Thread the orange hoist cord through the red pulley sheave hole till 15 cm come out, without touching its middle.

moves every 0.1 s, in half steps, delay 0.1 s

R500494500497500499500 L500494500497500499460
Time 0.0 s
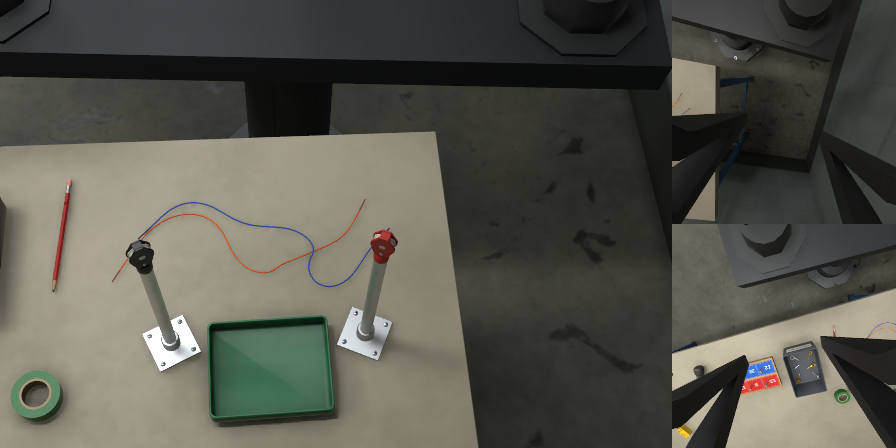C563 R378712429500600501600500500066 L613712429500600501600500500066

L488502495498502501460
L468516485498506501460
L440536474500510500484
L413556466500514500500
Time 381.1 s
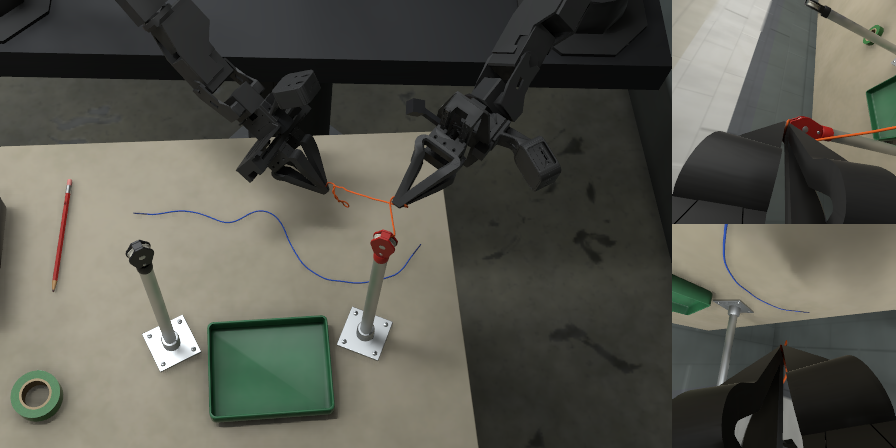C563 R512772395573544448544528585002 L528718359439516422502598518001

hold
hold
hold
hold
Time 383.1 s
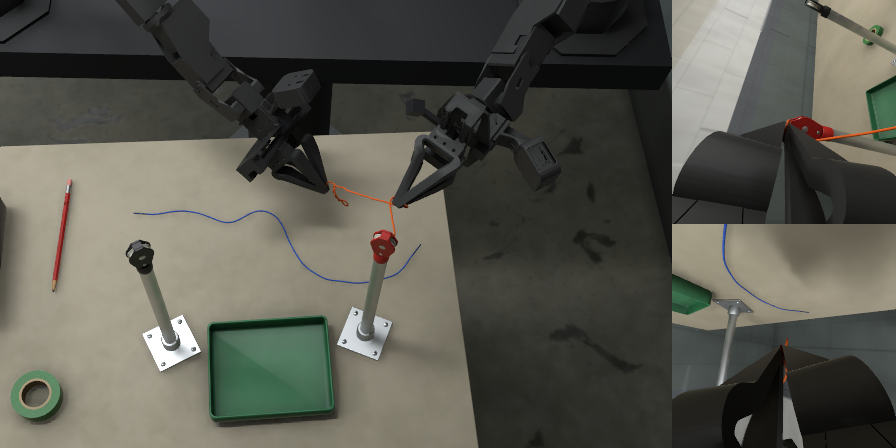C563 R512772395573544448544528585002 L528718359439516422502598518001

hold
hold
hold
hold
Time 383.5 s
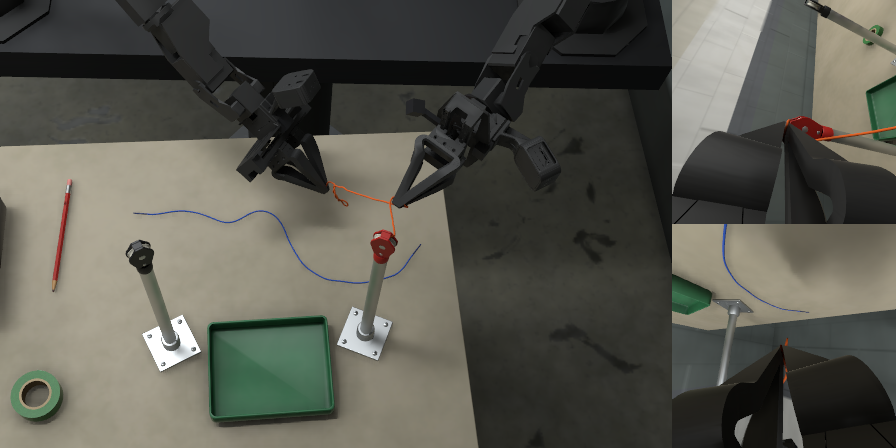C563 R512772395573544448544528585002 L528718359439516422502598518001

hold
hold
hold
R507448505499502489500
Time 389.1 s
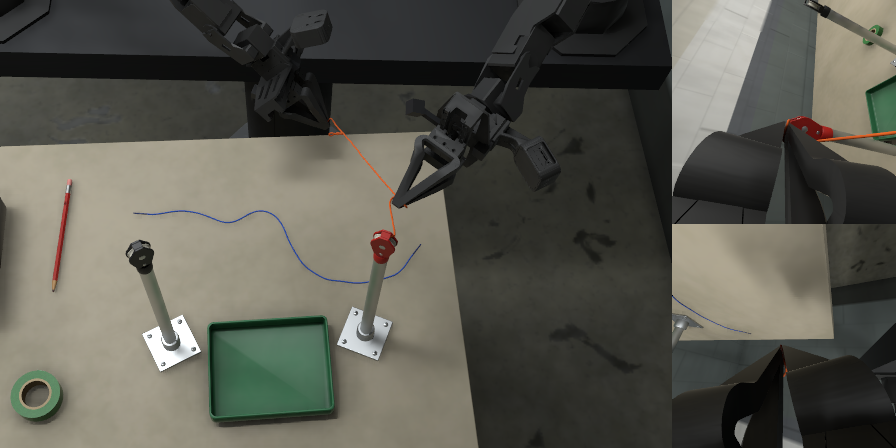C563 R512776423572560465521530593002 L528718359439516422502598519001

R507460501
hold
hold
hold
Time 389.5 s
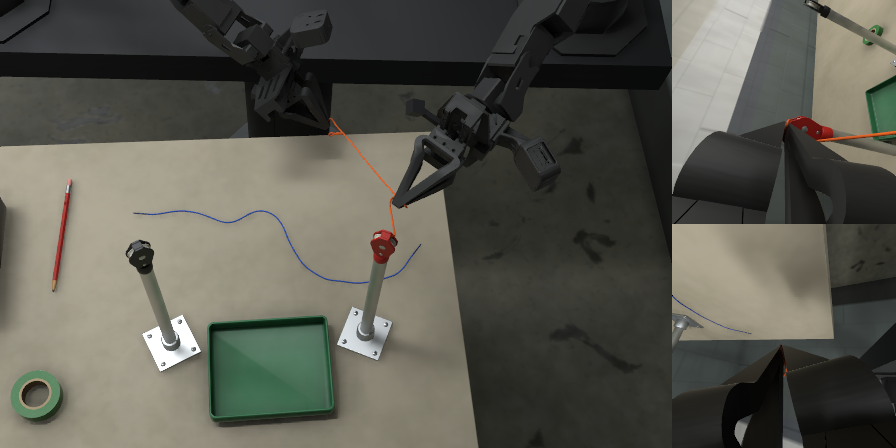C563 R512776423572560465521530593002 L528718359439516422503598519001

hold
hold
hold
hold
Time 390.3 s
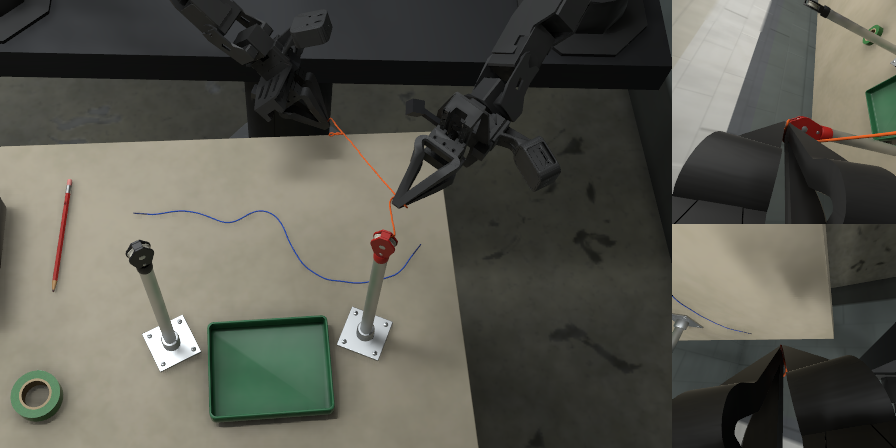C563 R512776423572560465521530593002 L528718359439516422503598519001

hold
hold
hold
hold
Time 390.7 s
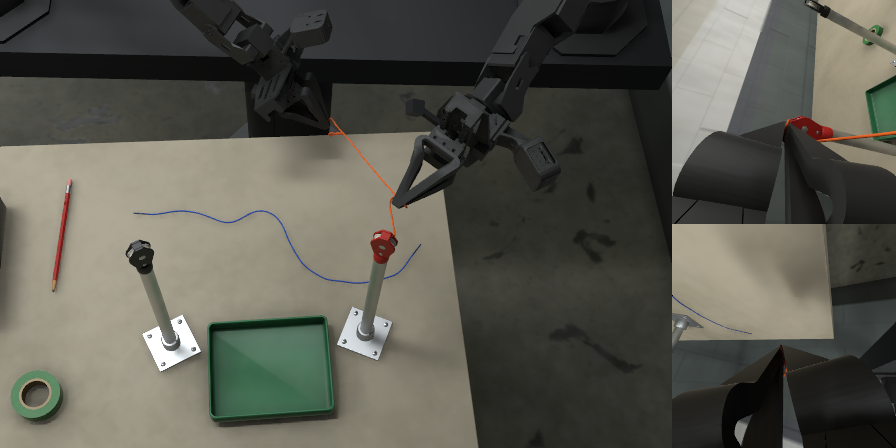C563 R512776423572560465521530593002 L528718359439516422503598519001

hold
hold
hold
hold
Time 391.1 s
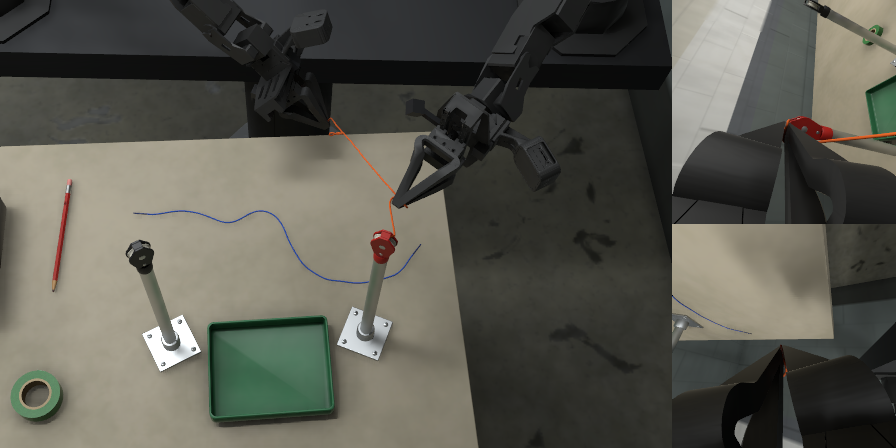C563 R512776423572560465521530593002 L528718359439516422503598519001

hold
hold
hold
hold
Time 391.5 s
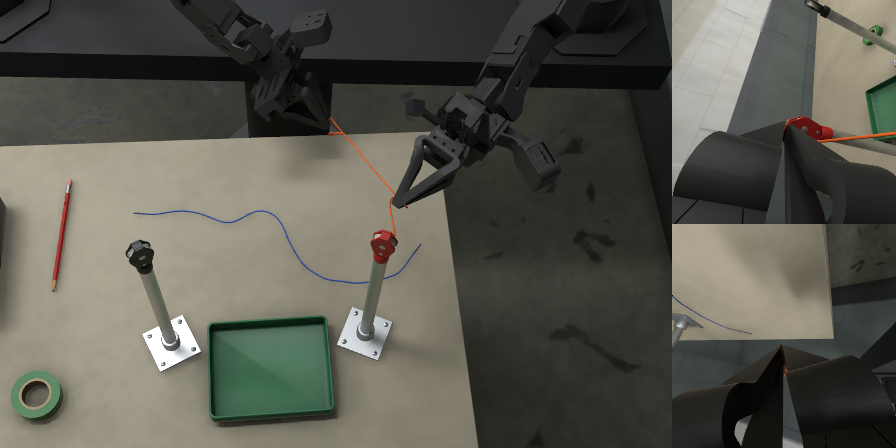C563 R512776423572560465521530593002 L528718359439516422503598519001

hold
hold
R512466501502502490500
R514470502508508489500
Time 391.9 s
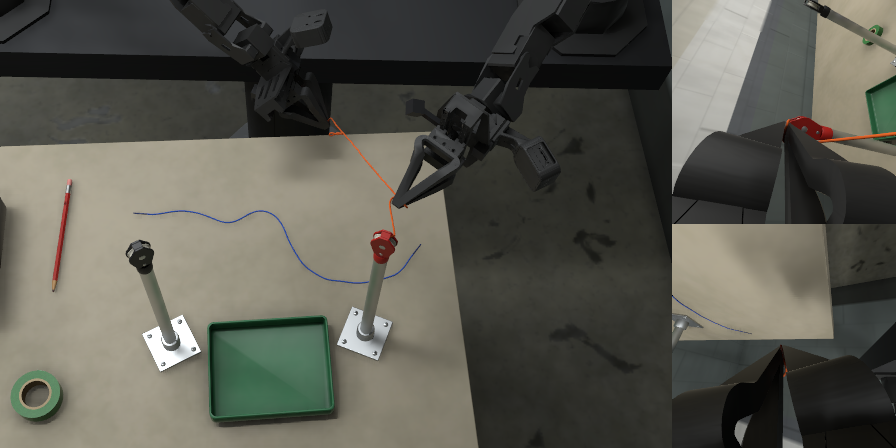C563 R512776423572560465521530593002 L528718359439516422503598519001

R516472501519516484500
R517474503524522481500
R516476501529526478500
R513480500530526480500
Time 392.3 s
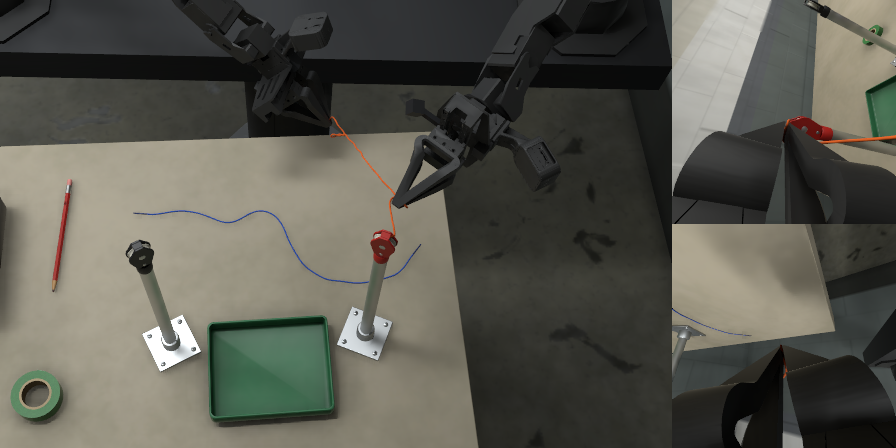C563 R513775423572560465532516593002 L528718359439516422503598519001

R516484501521518485500
R520490503507506492500
R524496508492490502500
R526500511479478508500
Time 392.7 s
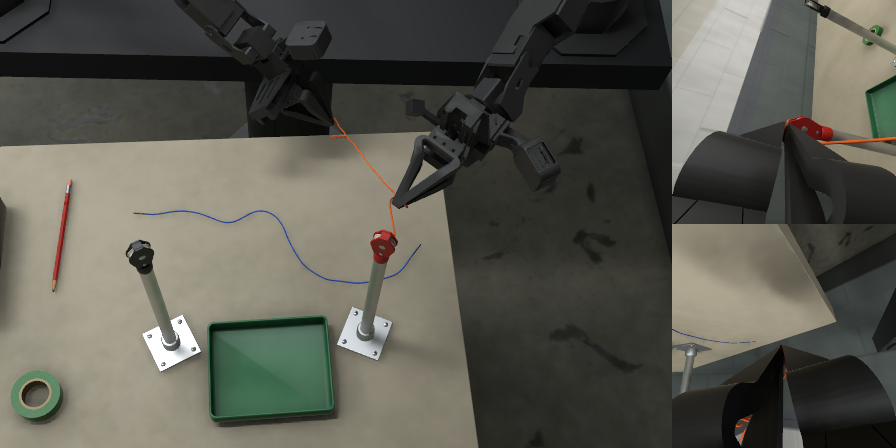C563 R514776424572560465539507592002 L528718359439516422503598519001

R530502514471470513500
R531504516469468514500
R530504514467466515500
R530504514467466515500
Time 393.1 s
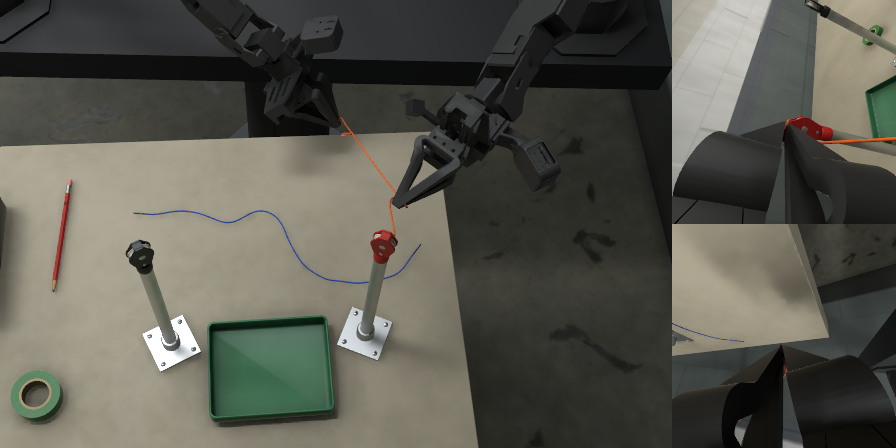C563 R517780426571562468521525595002 L528718359439516422503598519001

R528504511467466515500
R528504511469466514500
R528504511469466514500
R528502511471468513500
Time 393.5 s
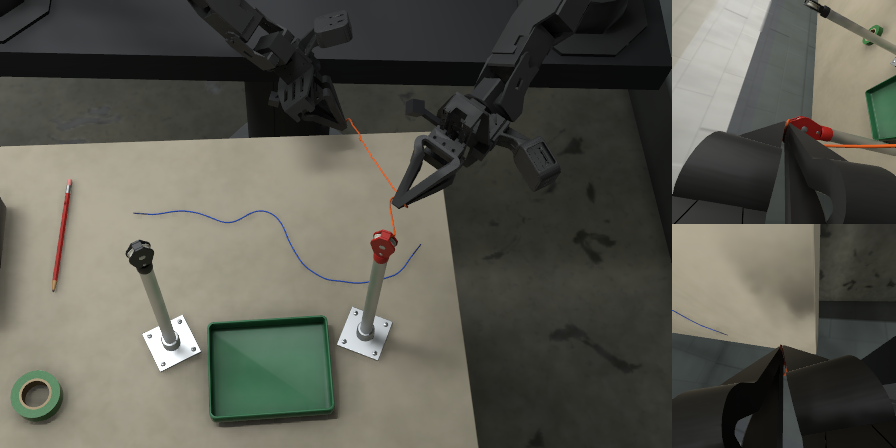C563 R520784428570564470499543590002 L528718359439516422503598519001

R526500511475472508500
R524496508480478506500
R521492505486484503500
R518486504491490500500
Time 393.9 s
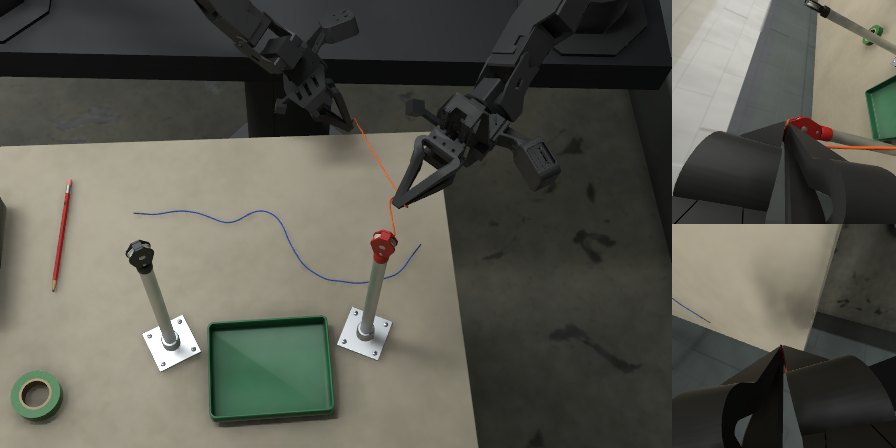C563 R522786429570566472483554583002 L528718359439516422503598519001

R514484502
R513482503496498497500
hold
hold
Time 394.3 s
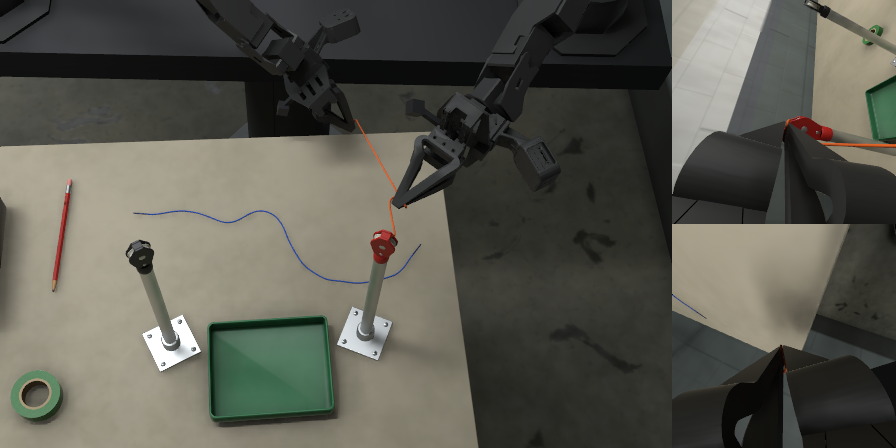C563 R522787429570566472481555582002 L528718359439516422503598519001

hold
hold
hold
hold
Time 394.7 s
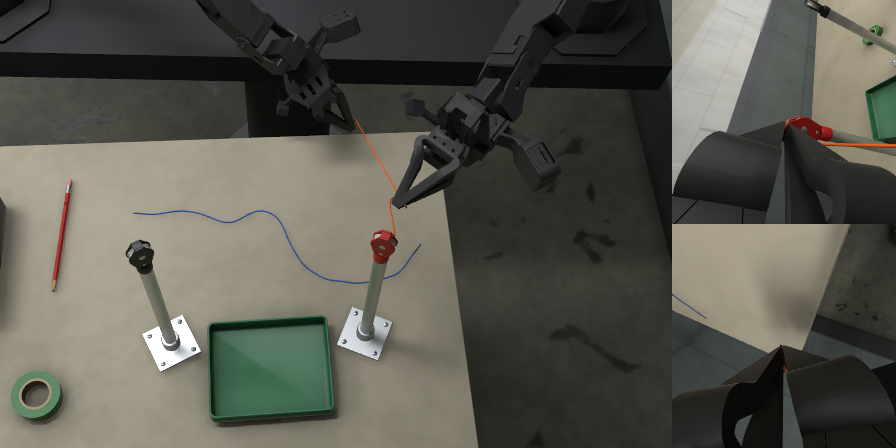C563 R522787429570566472481555581002 L528718359439516422503598519001

hold
hold
hold
hold
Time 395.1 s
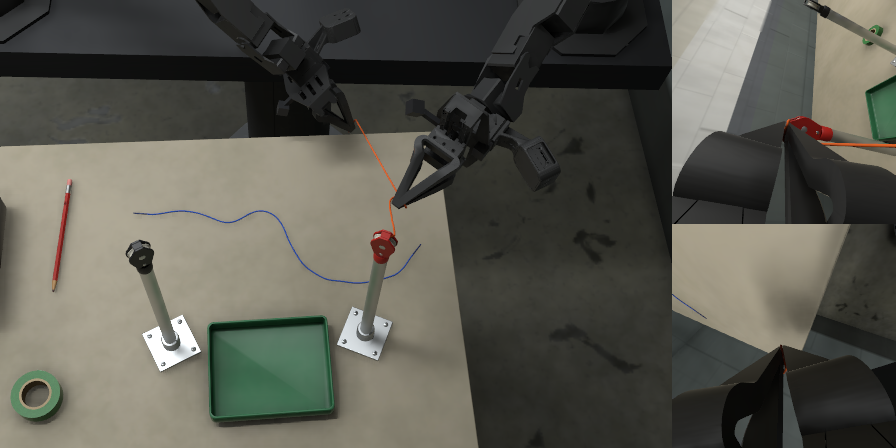C563 R522787429570566472481555581002 L528718359439516422503598519001

hold
hold
hold
hold
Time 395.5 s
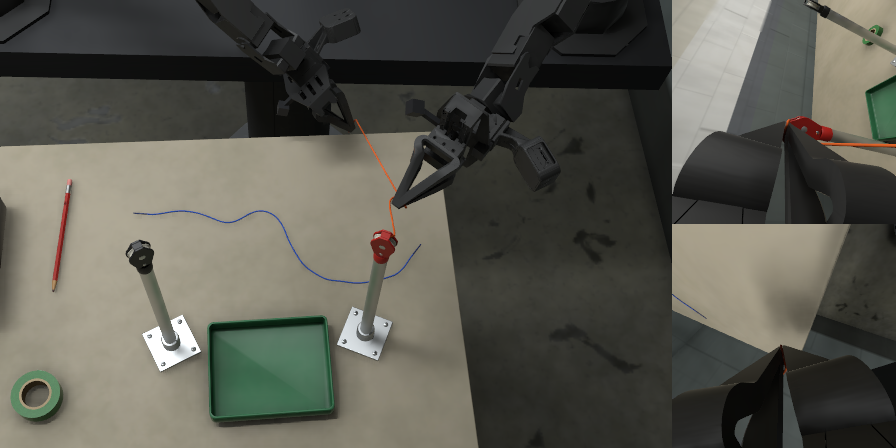C563 R522787429570566472481555581002 L528718359439516422503598519001

hold
hold
hold
hold
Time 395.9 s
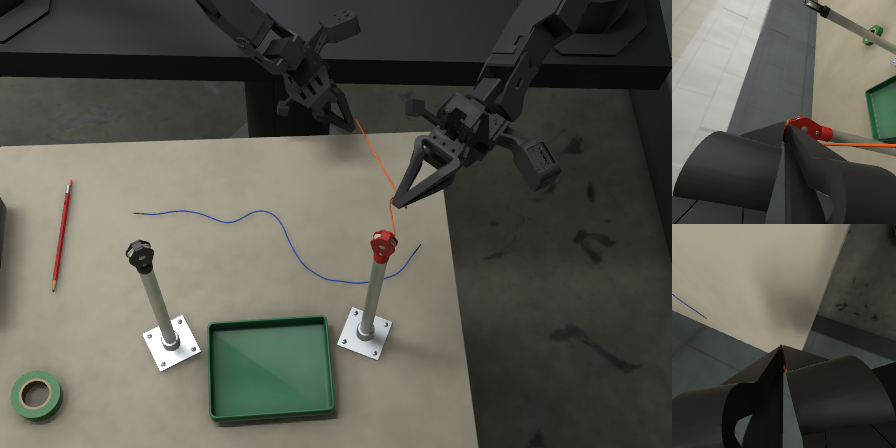C563 R522787429570566472481555581002 L528718359439516422503598519001

hold
hold
hold
hold
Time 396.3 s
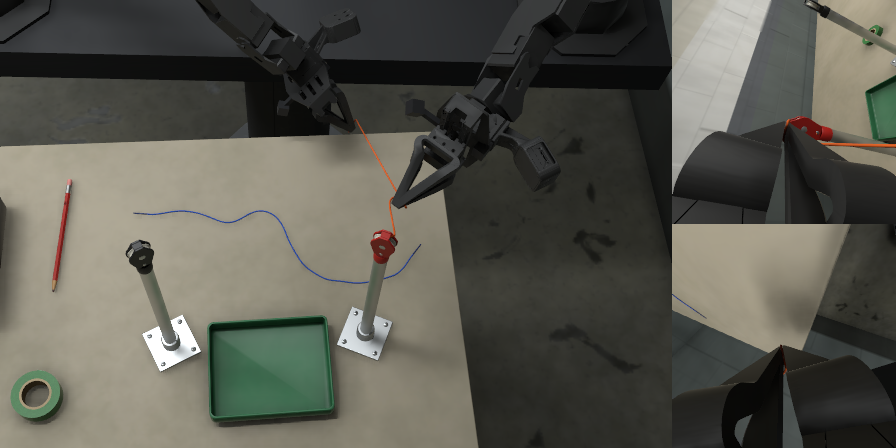C563 R522787429570566472481555581002 L528718359439516422503598519001

hold
hold
hold
hold
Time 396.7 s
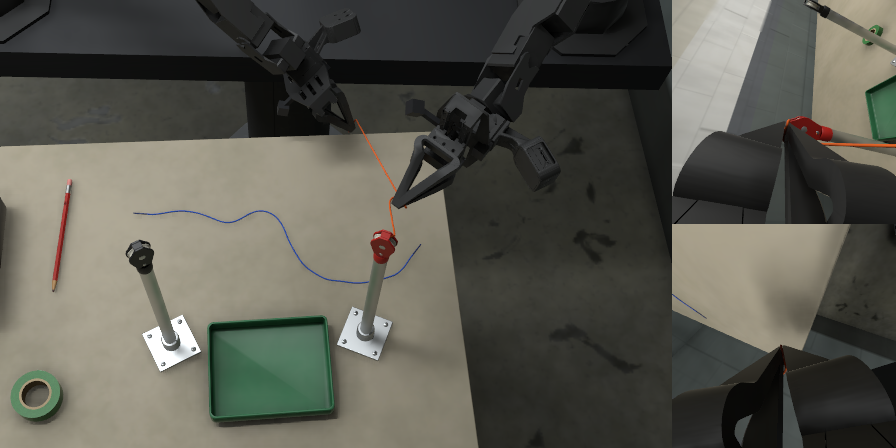C563 R522787429570566472481555581002 L528718359439516422503598519001

hold
hold
hold
hold
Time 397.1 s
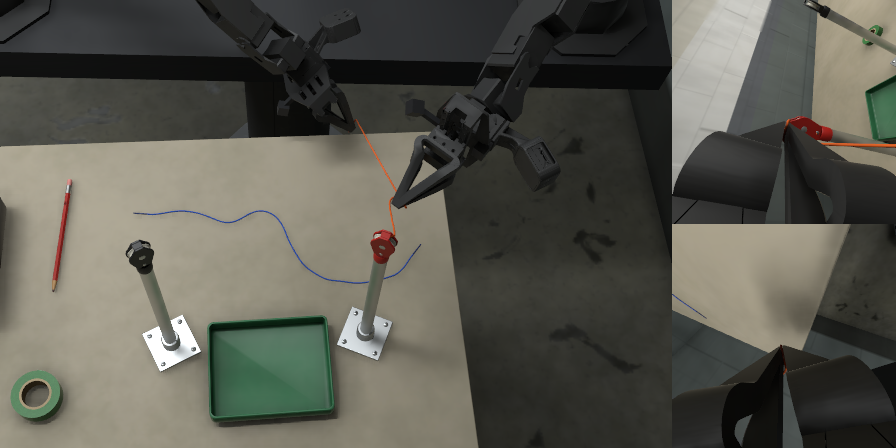C563 R522787429570566472481555581002 L528718359439516422503598519001

hold
hold
hold
hold
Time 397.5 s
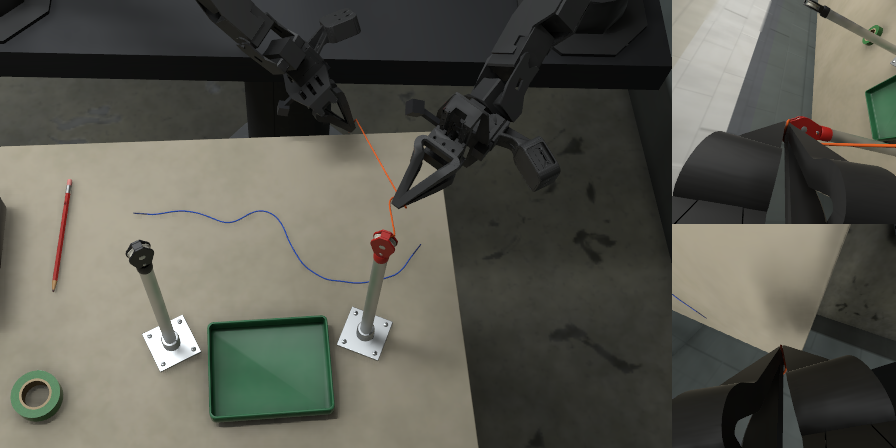C563 R522787429570566472481555581002 L528718359439516422503598519001

R513478498
R512476494497500495500
R512478485497502495500
R510482475497504495500
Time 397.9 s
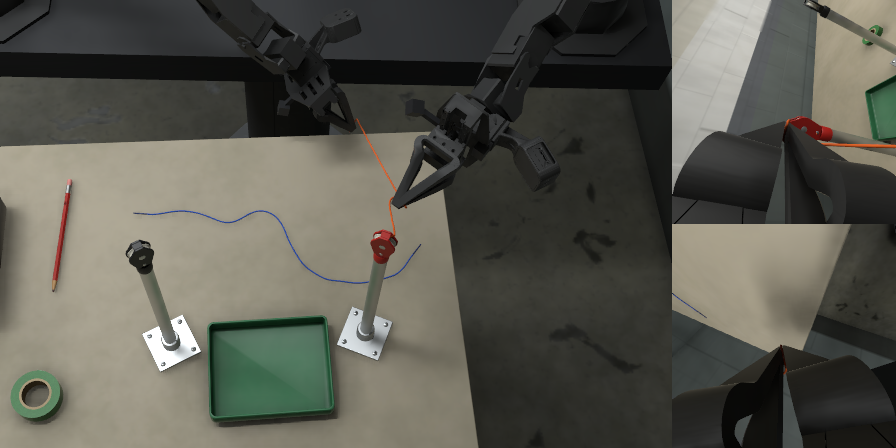C563 R523786429570566472481555581002 L528718359439516422503598519001

R507484470
R506484468497504495500
R506482472
R510482479499504494500
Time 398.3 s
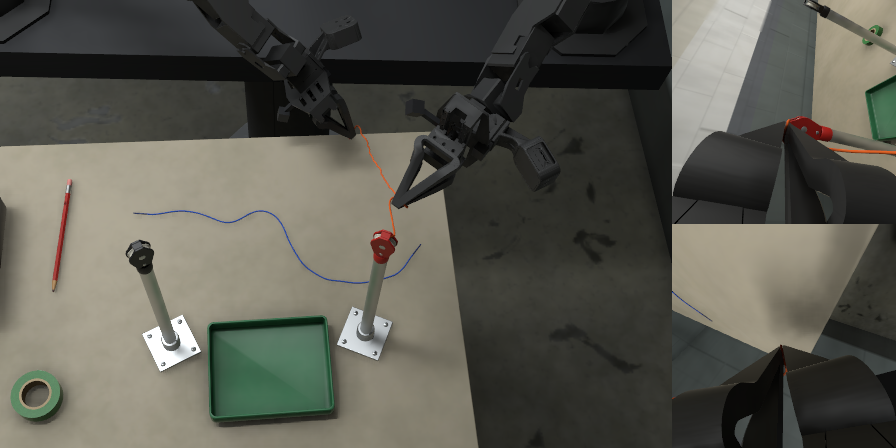C563 R522787426569566470482556581002 L528718359439516422503598519001

hold
R511480490499502494500
hold
hold
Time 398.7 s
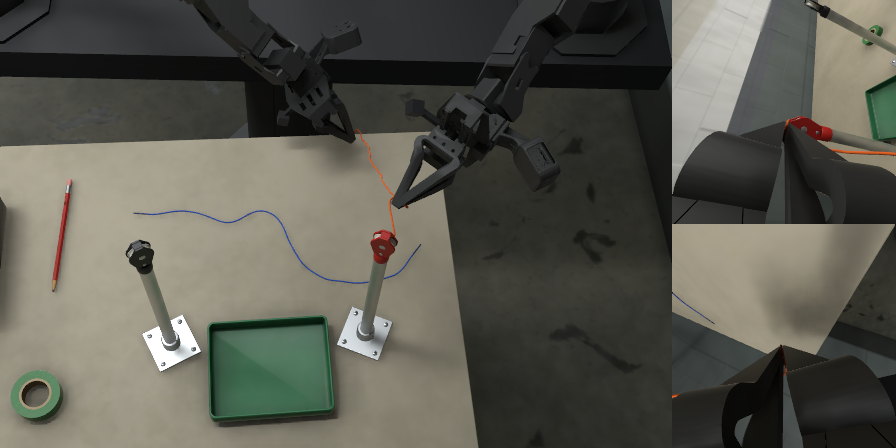C563 R522787425569566470483555581002 L528718359439516422503598519001

hold
hold
hold
R509478491497500495512
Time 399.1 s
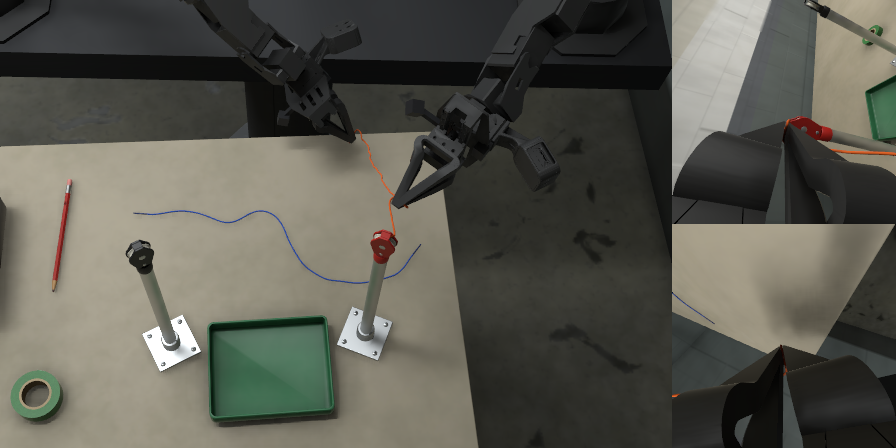C563 R522787425569566470483555582002 L528718359439516422503598519001

hold
hold
R509478491499502494500
R509474491
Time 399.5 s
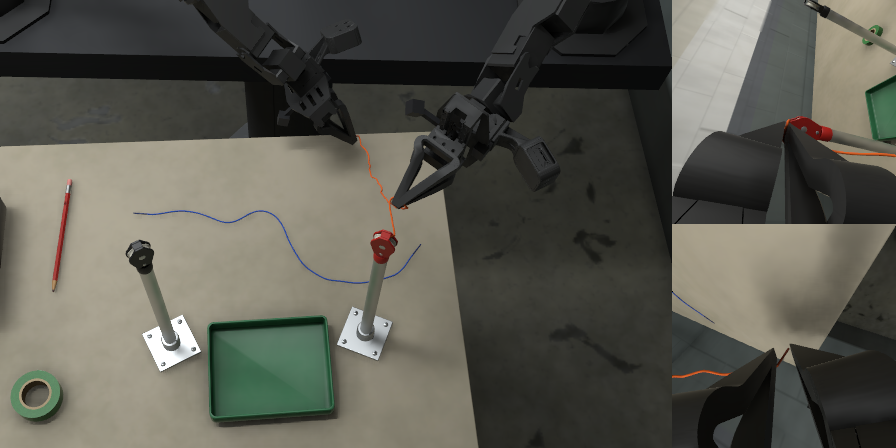C563 R523787425569566470482555581014 L528718359439516422503598519001

R506460495498502492500
R499444498499504489500
R476430506504510487500
R452414511512518483500
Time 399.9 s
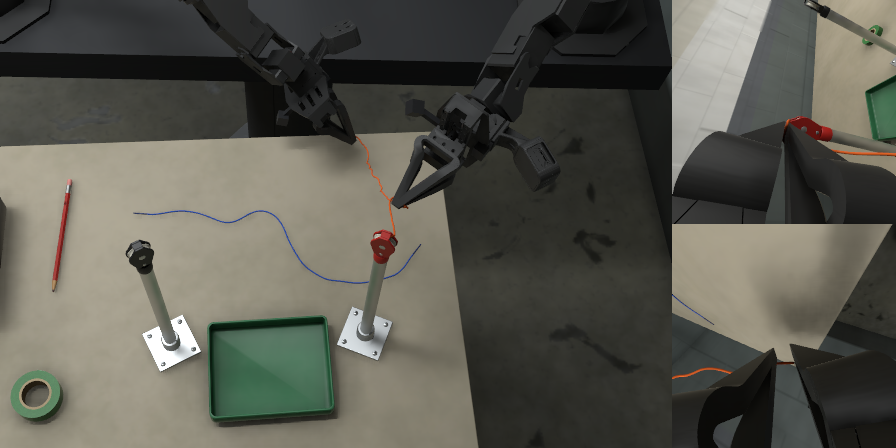C563 R521787426569566470484554583014 L528718359439516422503598519001

R435406509514524479500
R425410502516528478500
R421414495518530478500
R418416488517530476500
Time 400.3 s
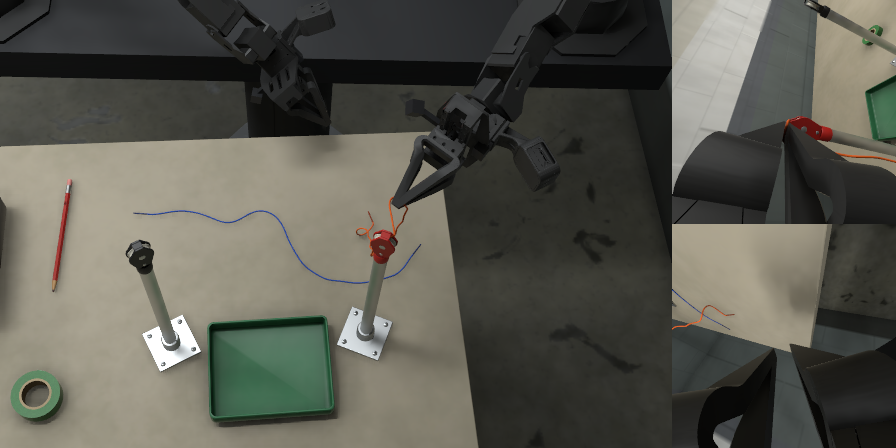C563 R509779428570564468499546589014 L528718359439516422503598519001

R416416485517530476500
R414418485516530474500
R414420485513530473500
R416422485512530471500
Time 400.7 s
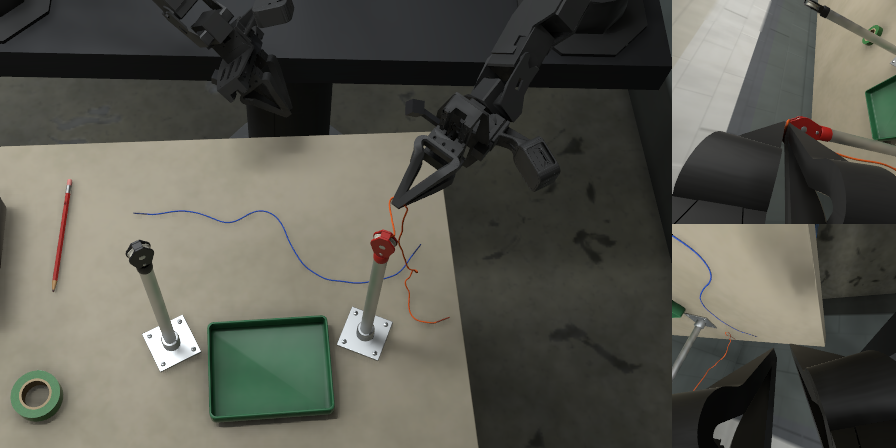C563 R495770427570561462521534592014 L528718359439516422503598519001

R415424483511530472500
R414424481512530471500
R414426481511530470500
R412428482511530468500
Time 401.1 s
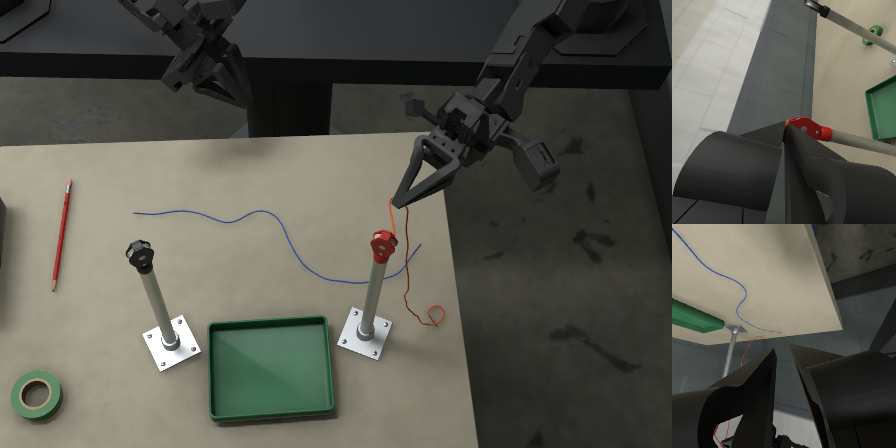C563 R482762424570555455541521589014 L528718359439516422503598519001

R413432484509530469500
R418434484508530467500
R428440487507526470500
R443446489504522473500
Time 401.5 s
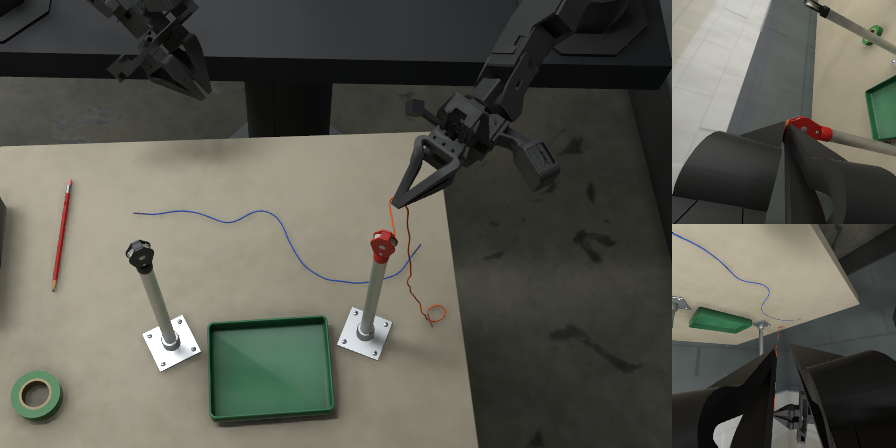C563 R468755422570548447557507582014 L528718359439516422503598519001

R458456492502514481500
R473464496500508487500
R483472497
hold
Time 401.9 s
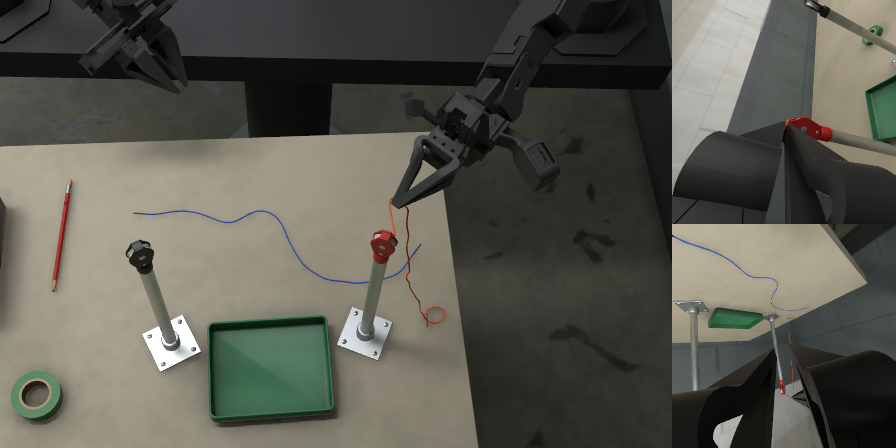C563 R463752421569545443563500578014 L528718359439516422503598519001

R496480497495502496500
hold
hold
hold
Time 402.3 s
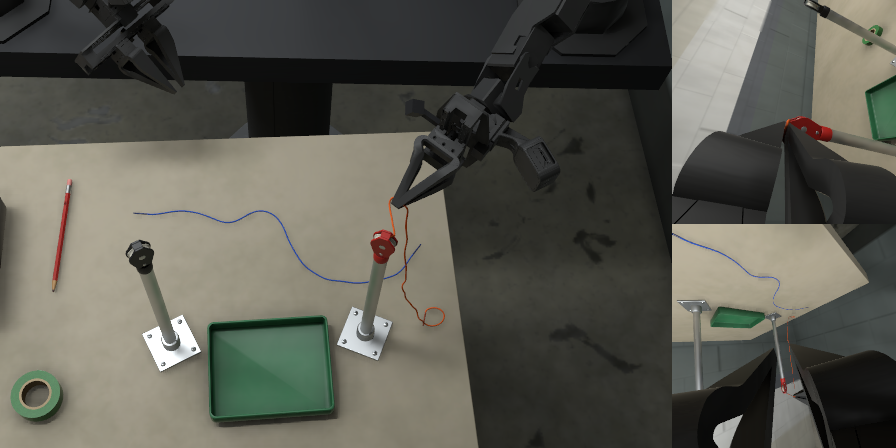C563 R462752421569544443563501577014 L528718359439516422503598519001

hold
hold
hold
hold
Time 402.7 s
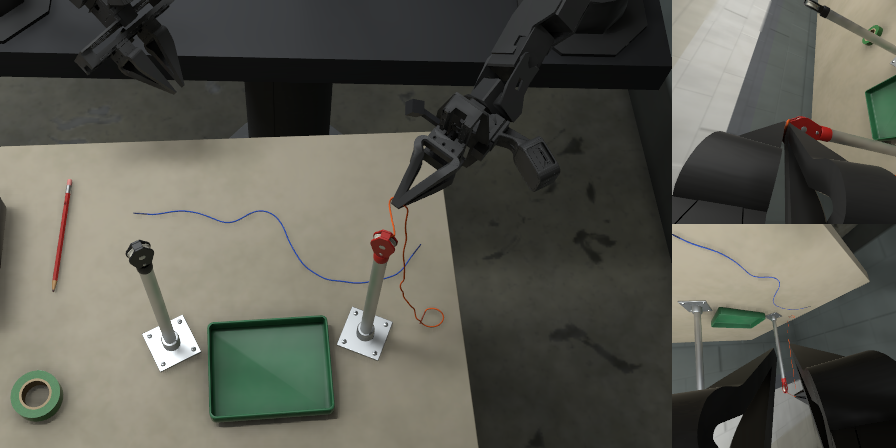C563 R462752421569544443564501577014 L528718359439516422503598519001

hold
hold
hold
hold
